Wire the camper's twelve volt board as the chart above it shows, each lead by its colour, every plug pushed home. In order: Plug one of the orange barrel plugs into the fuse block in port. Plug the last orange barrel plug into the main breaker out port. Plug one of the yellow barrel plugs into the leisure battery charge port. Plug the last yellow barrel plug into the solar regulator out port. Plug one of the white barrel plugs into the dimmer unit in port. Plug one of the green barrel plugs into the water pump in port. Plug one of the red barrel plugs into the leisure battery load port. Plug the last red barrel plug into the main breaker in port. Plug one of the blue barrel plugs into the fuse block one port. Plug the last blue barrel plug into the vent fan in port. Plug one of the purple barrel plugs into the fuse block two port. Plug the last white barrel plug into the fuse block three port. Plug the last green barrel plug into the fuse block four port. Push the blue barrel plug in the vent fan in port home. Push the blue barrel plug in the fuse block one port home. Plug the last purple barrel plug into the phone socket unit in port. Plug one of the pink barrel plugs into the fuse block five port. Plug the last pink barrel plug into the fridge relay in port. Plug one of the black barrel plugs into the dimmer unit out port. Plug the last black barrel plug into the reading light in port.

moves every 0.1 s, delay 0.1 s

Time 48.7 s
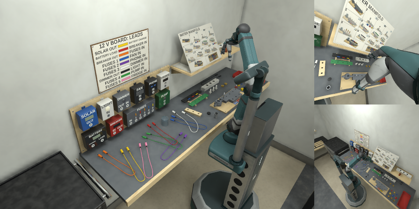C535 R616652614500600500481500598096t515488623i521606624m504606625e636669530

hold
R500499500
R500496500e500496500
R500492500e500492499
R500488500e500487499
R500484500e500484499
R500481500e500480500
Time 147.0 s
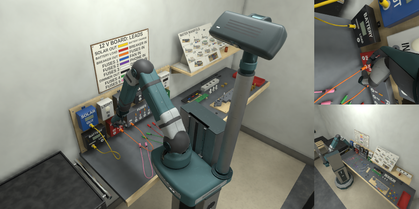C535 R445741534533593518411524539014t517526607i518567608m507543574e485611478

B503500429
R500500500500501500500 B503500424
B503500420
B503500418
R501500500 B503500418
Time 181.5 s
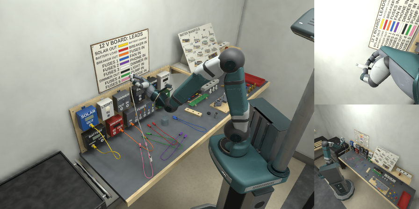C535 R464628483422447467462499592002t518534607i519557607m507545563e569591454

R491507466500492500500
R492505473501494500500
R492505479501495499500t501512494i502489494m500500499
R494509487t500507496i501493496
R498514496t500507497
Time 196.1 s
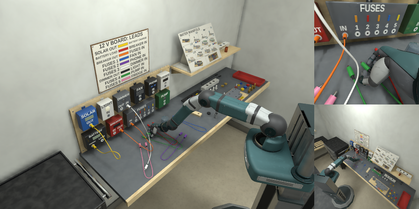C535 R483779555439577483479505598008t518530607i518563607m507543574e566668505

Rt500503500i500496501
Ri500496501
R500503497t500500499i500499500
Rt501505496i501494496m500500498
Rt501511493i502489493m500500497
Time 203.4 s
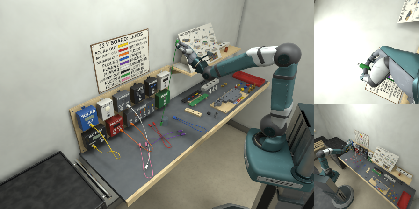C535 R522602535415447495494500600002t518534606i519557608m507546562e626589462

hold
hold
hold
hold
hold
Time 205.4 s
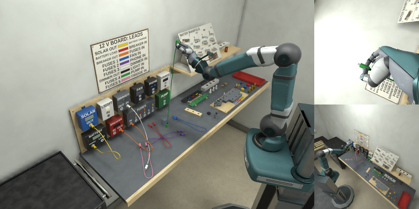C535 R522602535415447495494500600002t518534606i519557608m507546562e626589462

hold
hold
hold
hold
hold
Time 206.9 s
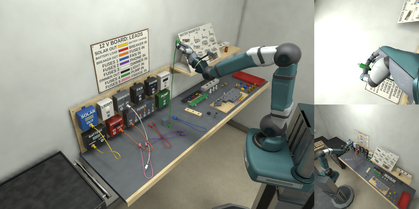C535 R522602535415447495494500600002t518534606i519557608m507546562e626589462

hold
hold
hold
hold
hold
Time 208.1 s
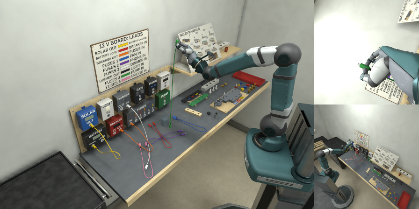C535 R521602534415447494494500600002t518534606i519557608m507546562e626589462

B500500535
R499500499 B500500551
R499500498 B500500560
B500500562
B500500555
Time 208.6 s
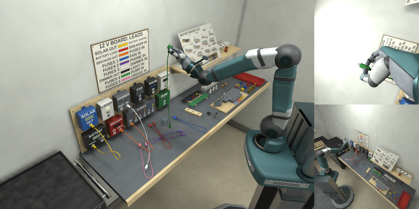C535 R508602510417448479476499597002t518534606i519557608m507546562e625589457

B500500542
B500500524
R500500501
R500500502
hold
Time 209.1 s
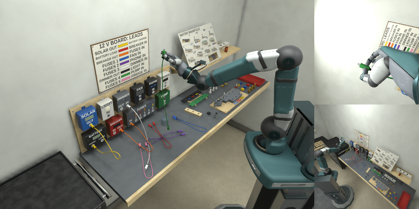C535 R504602499419447473468500595002t518534606i519557608m507546562e624589455

hold
hold
hold
hold
R502500501
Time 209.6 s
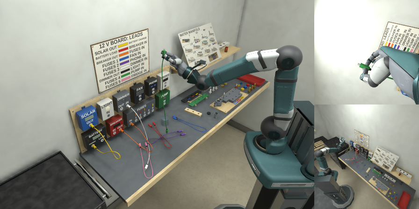C535 R504602499419447473469500595002t518534606i519557608m507546562e624589455

R505500503500501500500
R509500505500502500500
R513499507500503500500
R519499509500504500500
R523500512500505500500
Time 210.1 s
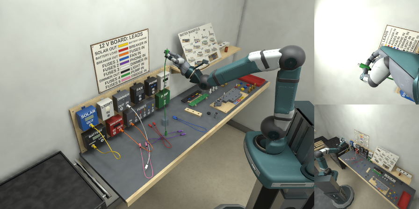C535 R511602503418448477473500596002t518534606i519557608m507546562e628588454

R524500516500506500500
R524500521501507500500
R523500528501508500500
R522500535500510500500t503507498
R526500542500511500500t502509497i501490494
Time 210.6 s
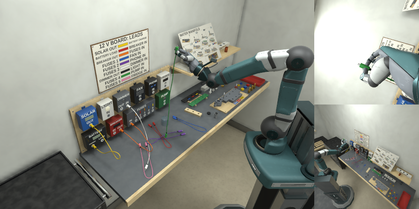C535 R523602517415448488487498599002t519534607i519557608m507546562e633588452

R531500547500513500500t503511496i502489493
R539499552500515499500t502512494i502488492
R547499557500517499500t503514494i502486491
R555500558501519500500t503516492i498484488
R562500558501520500500
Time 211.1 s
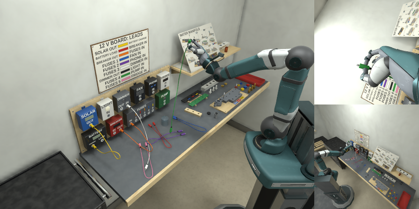C535 R543602542414449510513497599002t518535607i520557608m507546562e633588452

R569500556500520499500i502485490
R575500553500521499500i503486490
R580500548500521500500
R583500543500521500500
R586500536500522500500
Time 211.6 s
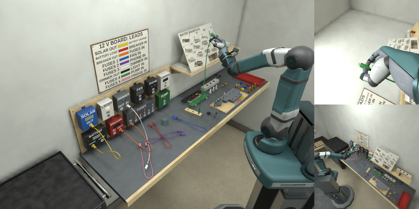C535 R585603570424451542551495586001t519535606i518557607m507546562e634588452

R588500529500521500500
R586499522500520500500
R581499517500519499500
R574500511500517499500
R567500506499515500500
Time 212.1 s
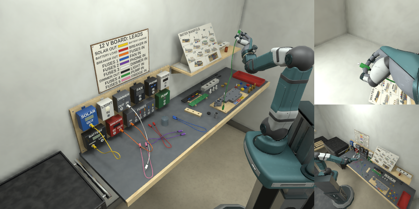C535 R621603579439451563574494567001t519535606i518557607m507546562e634588452

R558500502499513500500
R551500499500512500500
R543500498500510500500
R537500498500508500500
R530499497500507500500
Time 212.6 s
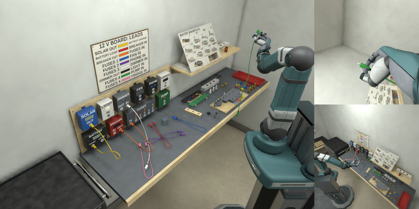C535 R647603579453452574586494551001t519535606i518557607m507546562e634588452

R525500497500506500500
R519500498500504500500t503511496i503489493
R514500499500503500500t502506498i501493496
R509500500500502500500i499492495
R505500500
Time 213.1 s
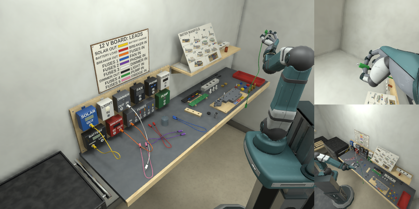C535 R654603579457452577589494546002t519534607i520557608m507546562e634588452

hold
hold
hold
hold
B504500501
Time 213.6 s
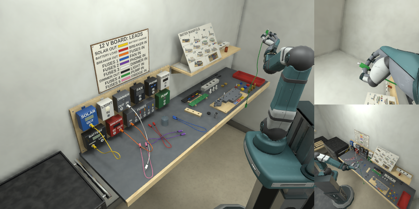C535 R655603579457452577589494545002t519534607i519557608m507546562e634588452

B512500501
B523500501
B532500501
B541500501
B548500501
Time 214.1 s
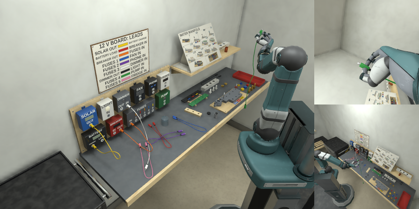C535 R641603579457452577589494546002t519534607i519557608m507546562e621588452

B556500501
B561500501
B566500501
B569500502
B571500502
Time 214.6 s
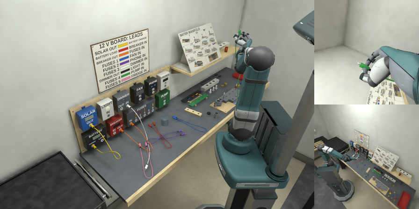C535 R608603578457452577589494546002t519534607i519557608m507546562e588588452

B570500502
B569500502
B567500502
B562500501
B557500501
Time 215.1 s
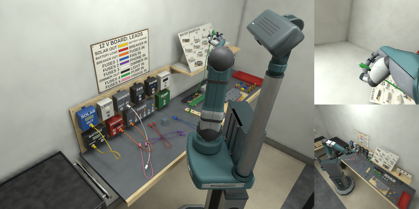C535 R568603578456452576588494546002t519534607i519557608m507546562e552588451

R502500500 B550500501
B543500501
B534500501
B526500500
B516500500
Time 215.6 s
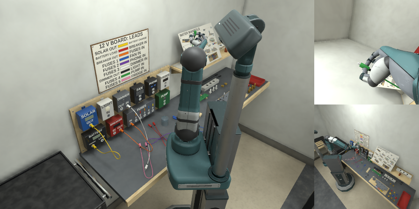C535 R549603578456452576588494547002t519534607i519557608m507546562e531588451

hold
hold
hold
hold
hold
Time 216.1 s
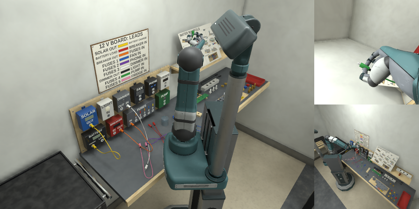C535 R548603578456452576588494547002t519534607i519557608m507546562e530588451

hold
hold
hold
hold
hold
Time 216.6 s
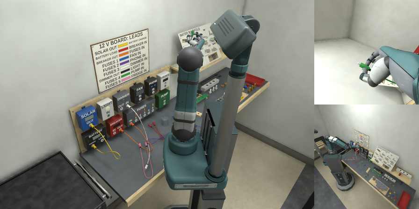C535 R548603578456452576588494547002t519534607i519557608m507546562e530588451

hold
hold
hold
hold
hold
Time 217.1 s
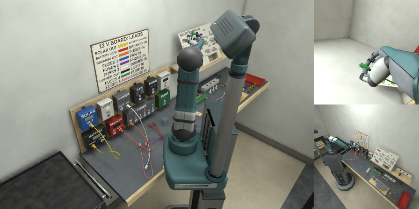C535 R548603578456452576588494547002t519534607i519557608m507546562e530588451

hold
hold
hold
hold
hold
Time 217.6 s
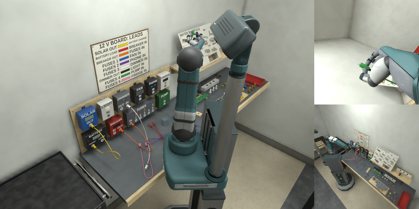C535 R548603578456452576588494547002t519534607i519557608m507546562e530588451

hold
hold
hold
hold
hold
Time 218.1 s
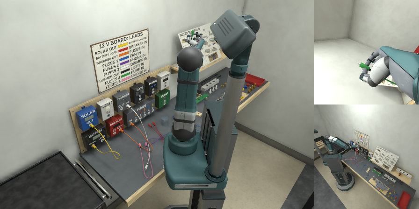C535 R548603578456452576588494547002t519534607i519557608m507546562e530588451

hold
hold
hold
hold
hold
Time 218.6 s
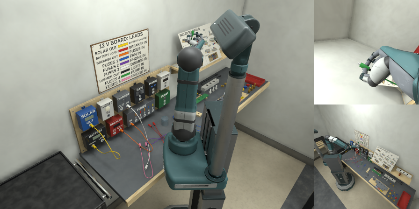C535 R548603578456452576588494547002t519534607i519557608m507546562e530588451

hold
hold
hold
hold
hold
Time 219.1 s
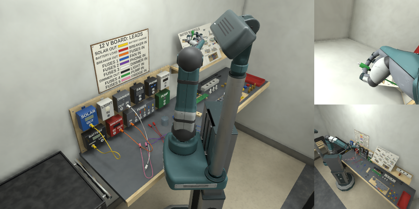C535 R548603578456452576588494547002t519534607i519557608m507546562e530588451

hold
hold
hold
hold
hold
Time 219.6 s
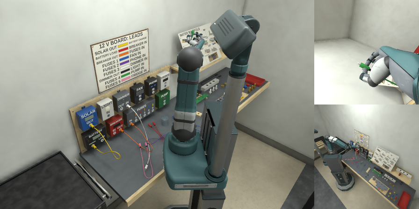C535 R548603578456452576588494547002t519534607i519557608m507546562e530588451

hold
hold
hold
hold
hold
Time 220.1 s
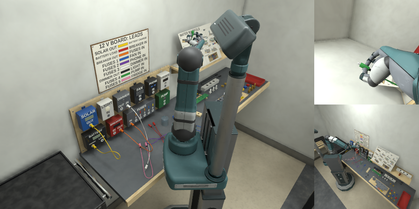C535 R548603578456452576588494547002t519534607i519557608m507546562e530588451

B500500492
B500500475
B500500458
R501500500 B500500449
B500500451
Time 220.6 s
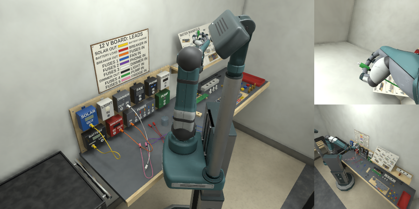C535 R564603576466452581593494535002t519534607i519557608m507546562e530588452

R500500500500500500500 B500500462
B500500481
hold
R499500500
hold
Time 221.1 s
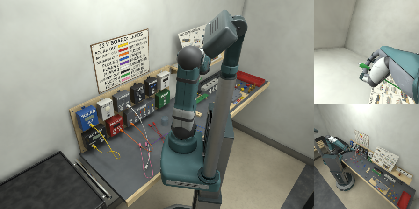C535 R570603575470452583595494531002t519534607i519557608m507546562e530588454

hold
hold
hold
hold
R499503499
